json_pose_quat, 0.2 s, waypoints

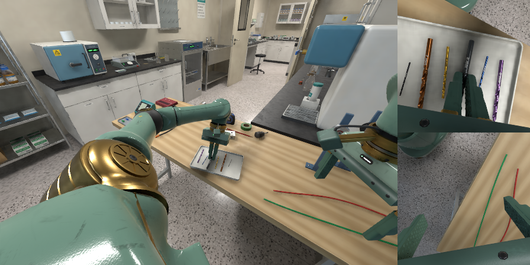R 447 97 228, 0 0 -100, 43 90 0, 110. L 407 487 24, -28 -22 -93, -63 78 1, 7. Camera 123 78 502, 38 72 -57, 88 -47 0
{"right": {"position": [0.447, 0.097, 0.228], "rotation": [0.001, -0.218, -0.976, 0.000], "gripper": 0.110}, "left": {"position": [0.407, 0.487, 0.024], "rotation": [0.173, 0.327, -0.927, 0.056], "gripper": 0.007}}

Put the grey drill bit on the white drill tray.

{"left": {"position": [0.406, 0.487, 0.017], "rotation": [0.169, 0.324, -0.929, 0.055], "gripper": 0.004}}
